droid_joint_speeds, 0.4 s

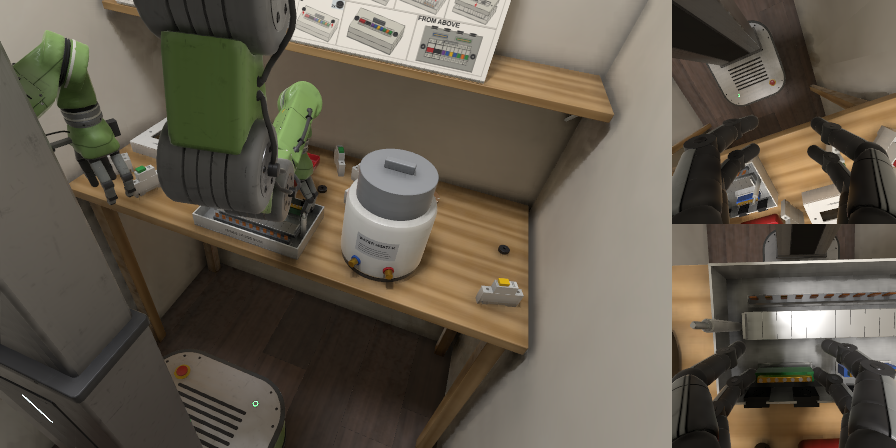R joints -13 -15 47 63 130 139 50, 393 -112 819, -24 0 -97, 0 100 0, 84, tips 19 -50 147, 18 50 147, -18 41 147, -18 -40 147. L joints -3 -60 33 135 127 138 18, 194 191 918, 0 0 -100, 38 93 0, 57, tips 18 37 146, 18 -36 147, -18 -37 147, -18 37 146. Torso joints 773. Base. Camera -254 -425 1442, 70 20 -68, 35 -93 8

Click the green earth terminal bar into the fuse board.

[-0.01, 0.04, -0.07, 0.00, 0.05, -0.07, 0.07, 0.34, 0.000, 0.000, 0.000, 0.000, 0.000, 0.000, 0.000, 0.000, 0.000, 0.000, 0.000, 0.000, 0.00, 0.00, 0.00, 0.00, 0.00, 0.00, 0.00, 0.54, 0.000, 0.000, 0.000, 0.000, 0.000, 0.000, 0.000, 0.000, 0.000, 0.000, 0.000, 0.000, 0.000, 0.000, 0.000, 0.000]
